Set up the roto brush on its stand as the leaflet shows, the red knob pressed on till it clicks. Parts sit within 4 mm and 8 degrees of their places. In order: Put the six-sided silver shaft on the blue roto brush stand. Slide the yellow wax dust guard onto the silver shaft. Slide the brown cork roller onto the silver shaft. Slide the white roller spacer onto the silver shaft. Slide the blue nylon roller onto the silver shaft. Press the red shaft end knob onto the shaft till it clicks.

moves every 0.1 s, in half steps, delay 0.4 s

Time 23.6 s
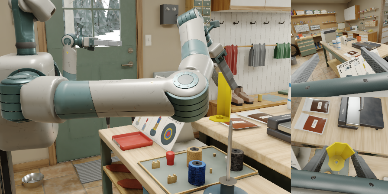C512 R573543502553581524542500409070e525534415 L467514639599507493493498400128e390592644

R485446373e455470403
R485460367500498500500
R484470365
R485486373
R486508389
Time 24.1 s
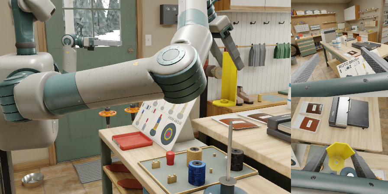C512 R570524479553581524542500409070e518518397 L467514639599507492493498400128e390593644

R490526414
R492536444
R494532470
R497518486
R498506496
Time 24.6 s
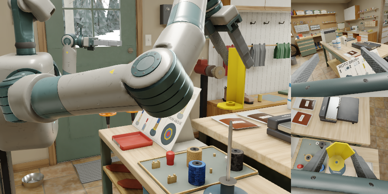C512 R568521452553581525543500410070e507519376 L467514638599507492493498400128e390593644

R498500498
hold
hold
hold
hold
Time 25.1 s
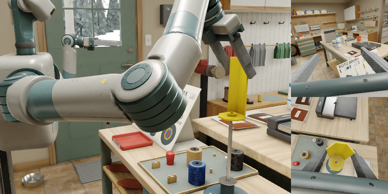C512 R567526447553581525543500410070e503523369 L467514638599507493493498400128e390593644

R498498500
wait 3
R496508500
R496516502
R496524500
R496526498
R496526498
R498524498
R498530500
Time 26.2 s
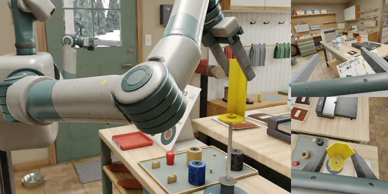C512 R567528447553581525543500410070e503524369 L467514638599507493493498400128e390593644

R498540498
R498562498
R498578498
R498590498
R498594498
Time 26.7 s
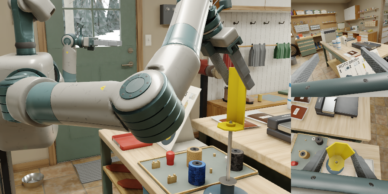C512 R567535447553581525543500410070e502528367 L467514638599507493493498400128e390593644

R498596498
R496596498
R496592498e483536483
R498584498
R498564500
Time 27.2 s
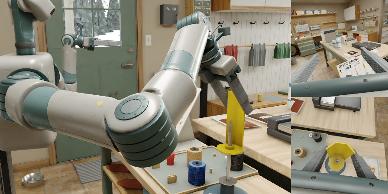C512 R567553447553581524543499410070e500536363 L467514638599507493493498400128e390593644

R498546498
R498530498
R496522498
hold
hold
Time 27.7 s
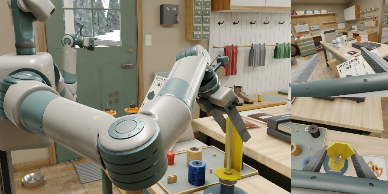C512 R567572447553581524543499410070e496545359 L467514638599507493493498400128e390593644

R498500500
hold
hold
R498500500500500500519
hold
hold
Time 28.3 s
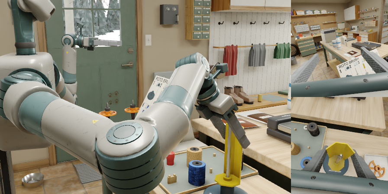C512 R567575447553581524543499410070e495547358 L467514638599507493493498400128e390593644

R498498498
R490494495
R477490488
R454480477
R431470467
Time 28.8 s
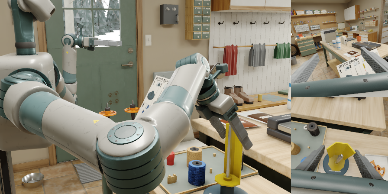C512 R567576447553581524543499410089e495547358 L467514638599507493493498400128e390593644

R423468463
R431474467
R452482477
hold
hold
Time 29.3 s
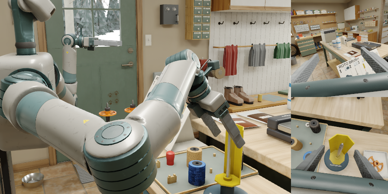C512 R558572443553581524543499410089e491545354 L467514638599507493493498400128e390593644

hold
hold
hold
R493502515500504500488
R490508533500508502500
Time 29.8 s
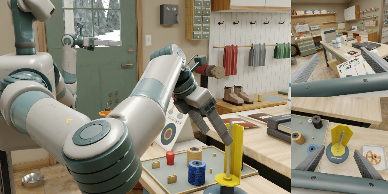C512 R551569440553581524543499410089e485543349 L467514638599507493493498400128e390593644

R483516565500516502500e566504559
R478522592500522502500e590504588
R472528612500526502500
R468534621500528502500
R467538623500528502500e607516651
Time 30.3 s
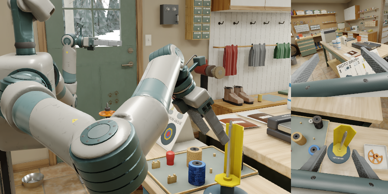C512 R550570443553581523540500408077e487543351 L467513638599507493493498400128e390593644

R467540623500526502500e593488652
R468544621500524502500e579464647
R468548619500524502500e567440648
R468556617500522502500e554438647
R472558612500520504500e541436650
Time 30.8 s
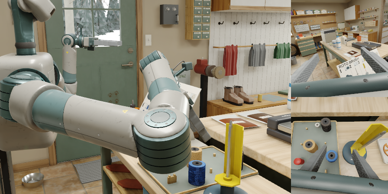C512 R544578468555582512521500402077e509546375 L467514638599507493493498400128e390593644

R482570591500518504500e529478624
R495578569500516502500e519516597
R505574540502512502500
R509560517502508500500
R506534502
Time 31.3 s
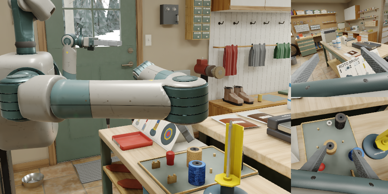C512 R538590494555583502504500400077e523535408 L467514639599507493493498400128e390592644

R502514498
hold
hold
hold
R506508500
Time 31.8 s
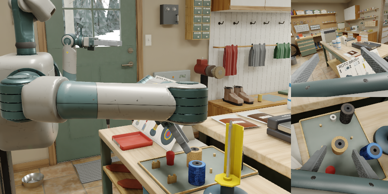C512 R539603501554584497496500400077e526540422 L467514638599507493493498400128e390592644

R514520499
R522532498
R524538498
R524538498
R520534499
R514520497500500500500
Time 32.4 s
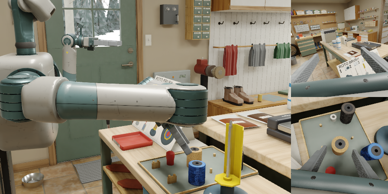C512 R540605502555584498496500400077e526541421 L467514639599507493493498400128e390592644

hold
hold
hold
R498498498500500500460
R498498498500500500460
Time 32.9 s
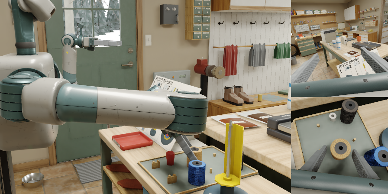C512 R545612502554584498496500400077e525546421 L467514639599507493493498400128e390592644

R498498498500500500460
R498498498500500500490
R498496498500500500490
R498482498500500500490
R500462498e502472498
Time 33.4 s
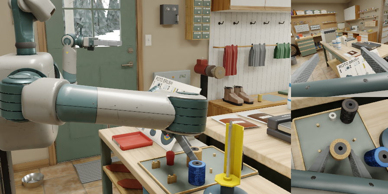C512 R545613502554584497496500400055e525546421 L467514639599507493493498400128e390592644

R500432496e502454496
R501408490500498500500e499440488 Le502502498
R504392476500494500500e495434464
R509384461500490500500e488426447
R514382447500486500500
R514380441500484500500
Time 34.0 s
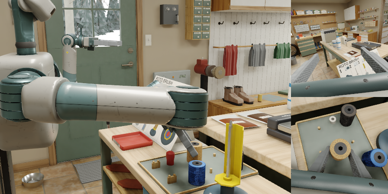C512 R546605502554584498496500400055e526542420 L467514639599507493493498400128e390592644

R516378439500484500500
R516378439500484500500
R516380437500484500500
R516380437500484500500e460446423
R517386431500482500500e456454421
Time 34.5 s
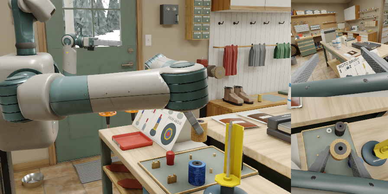C512 R548580492554584503505500400055e523527408 L467514638599507493493498400128e390593644

R519392422500480500500e452464417
R522410408500478500500e445482406
R527424396500476500500
R530444384500476498500
R530462380500476498500
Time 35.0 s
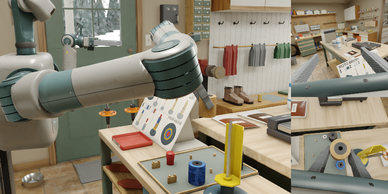C512 R552555479553584510519500402055e514515391 L467514639599507493493498400128e390593644

R526490390500478498500
R521514406500482500500
R515530435500488500500
R509534459
R501526482
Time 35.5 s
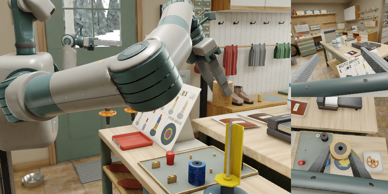C512 R558541456551584519536500407055e501515369 L467514638599507492493498400128e390593644

hold
R498502498
hold
hold
R498506500500498500500
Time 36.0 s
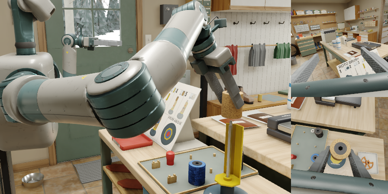C512 R561547444549584523543500410055e493522358 L467514638599507493493498400128e390593644

R498516500
R498524498
R498526498
R496524498
R496522498
R498526498
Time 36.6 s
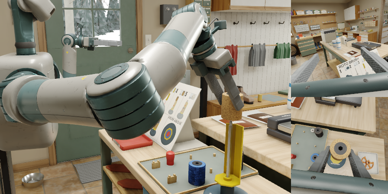C512 R561548444549584523543500410055e493523358 L467514638599507493493498400128e390593644

R498534498
R498552498e493518490
R498572498e491524489
R498584498
R498590498
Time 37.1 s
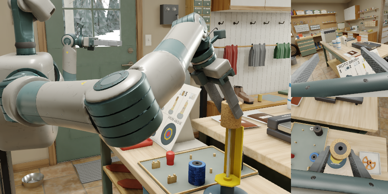C512 R561554444549584523543500410055e493526357 L467514638599507493493498400128e390593644

R498592498
R498592498
R496588498
R496580500
R498560500
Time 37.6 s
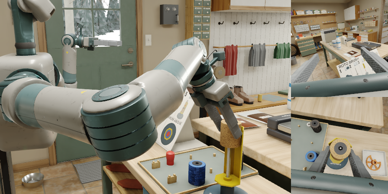C512 R561570444549584523543500410055e491531355 L467514638599507493493498400128e390593644

R498542498
R498526498e498504496
R498520498
R498510498
hold
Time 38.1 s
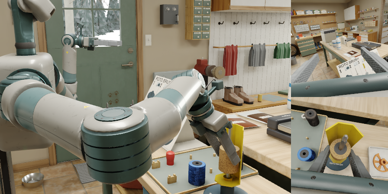C512 R561589444549584523543500410055e490539353 L467514638599507493493498400128e390593644

R498500498
hold
hold
R498500500500500500515
hold
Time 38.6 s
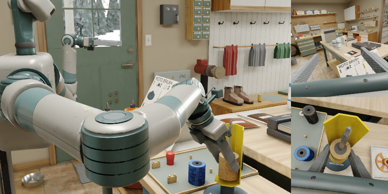C512 R561593444549584523543500410055e489540353 L467514638599507493493498400128e390593644

hold
R498498498
R492496495
R479492489
R461484481
R442476472
R434474469
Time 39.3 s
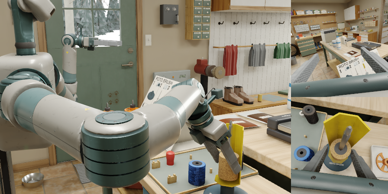C512 R561593444549584523543500410070e490540353 L467514638599507493493498400128e390593644

R442478472
R459484481
R479492489
hold
hold
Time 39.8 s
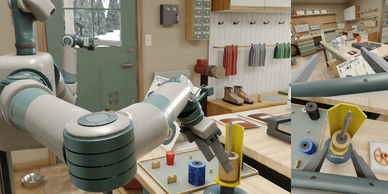C512 R552590440549584523543499410070e483539348 L467514638599507493493498400128e390593644

hold
hold
R493498511500506502474
R488498525500512502500
R484498551502522504500
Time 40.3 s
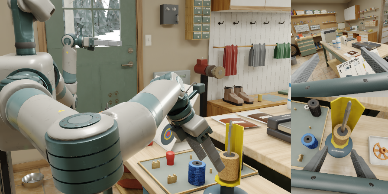C512 R547588438549584523543500410070e479539345 L467514638599507493493498400128e390593644

R481500570502532506500e585492570
R484500585503538508500e607490599
R493498593501542508500e614484614
R503500596501544508500
R513498595501546508500
R525498596503546508500
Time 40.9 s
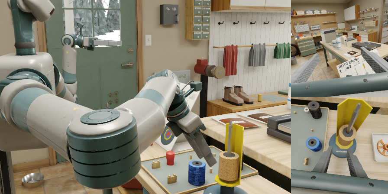C512 R545588445549585519533502406044e488538352 L467513638599507493493498400128e390593644

R533500596503546508500
R541504593503544508500
R545506591503544508500
R548510587503544508500
R552512585503544508500e535486628
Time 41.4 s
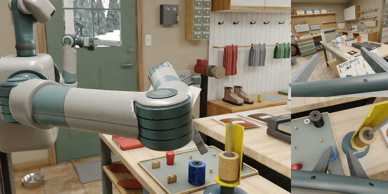C512 R547588466547588503500504400044e511536379 L467514639599507493493498400128e390592645

R556516582503544508500e527476626
R560518580502544506500e519480621
R562522578502544506500
R566522578504544506500
R565526576504544506500
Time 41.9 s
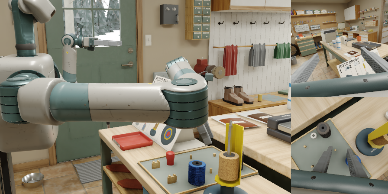C512 R557590486539591489466504406044e523536409 L467514639599507493493498400128e390592645

R563534570504544506500
R552554554502540506500
R543568535502534504500
R527570514502524502500
R516556501502516500500
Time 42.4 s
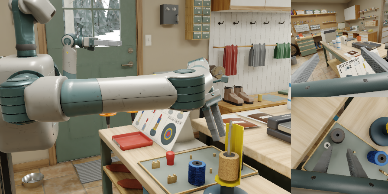C512 R571595504527594479436502423044e526535437 L467514639599507493493498400128e390592645

R508534495
hold
hold
hold
hold
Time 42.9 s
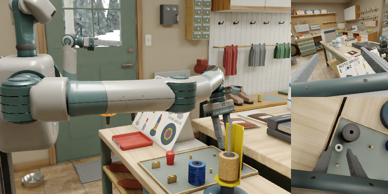C512 R579608513517595474419499441044e524543456 L467514639599507493493498400128e390592645

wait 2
R500506494
R501516492
R503528490
R503532490
R503532490502500498500
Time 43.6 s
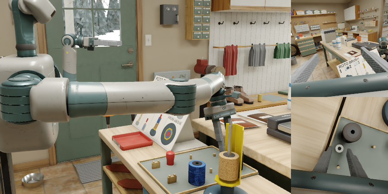C512 R579610512518595474418499442044e524544456 L467514639599507493493498400128e390592645

R503526492
R502516494
R500506496
hold
hold
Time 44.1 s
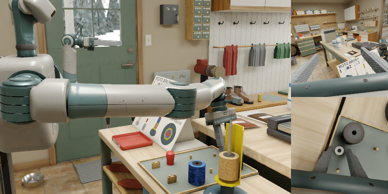C512 R580616511518595474418500442044e524547455 L467514639599507493493498400128e390592645

R498498498500500500460
R498498498500500500460
R498498498500500500460
R498498498500500500490
R498494496500500500490
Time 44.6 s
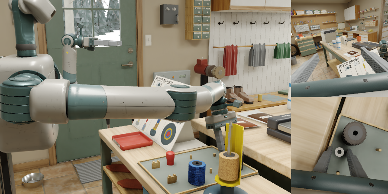C512 R581618510518595475419501442044e524548454 L467514639599507493493498400128e390592645

R498480496500500500490
R498460496
R498432496
R497408492500496500500
R495392482500490500500
R492386470500482500500
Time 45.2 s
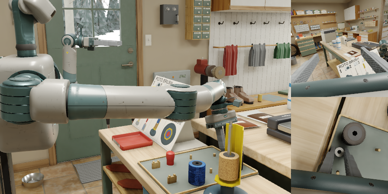C512 R581617510518595475419500442026e524548454 L467514639599507493493498400128e390592645

R487384455500472502500
R484384443500462502500
R481388433500456502500
R481392429500454500500e493432402
R481394427500454500500e485422401
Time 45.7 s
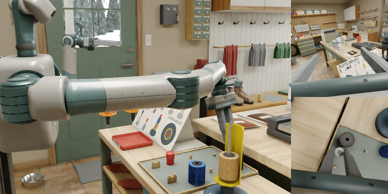C512 R580596507521595476423501436026e525537449 L467514639599507493493498400128e390592645

R479394429500452502500
R477398429500452502500
R477404427500452502500
R477416423500454502500
R476428419500454502500
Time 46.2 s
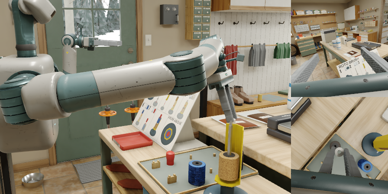C512 R577573493528595484448501414026e525522428 L467514638599507492493498400128e390592645

R476442417500452502500
R474454414500452500500
R472466412500452500500
R472474410500454500500
R471480408498454502500
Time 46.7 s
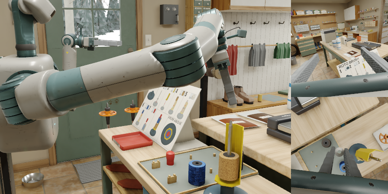C512 R572554477531595495482501402026e519513407 L467514639599507492493498400128e390593645

R472486410498454502500
R472500414500456502500
R475518424500462500500
R480532441500472500500
R487538461500482500500
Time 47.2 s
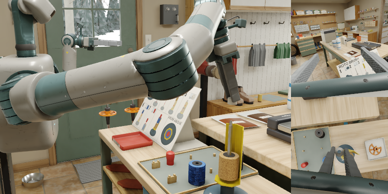C512 R566547458530595506519500402026e511514385 L467514638599507492493498400128e390593645

R493528480
hold
hold
hold
R496508500
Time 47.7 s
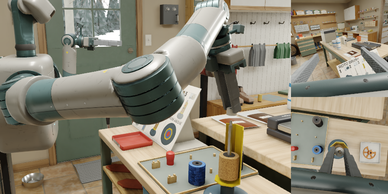C512 R562552445528595513541500409026e503520369 L467514638599507492493498400128e390593645

R496516502e500500500
R498526502
R498526500
R498524498
R498522498
R498526498
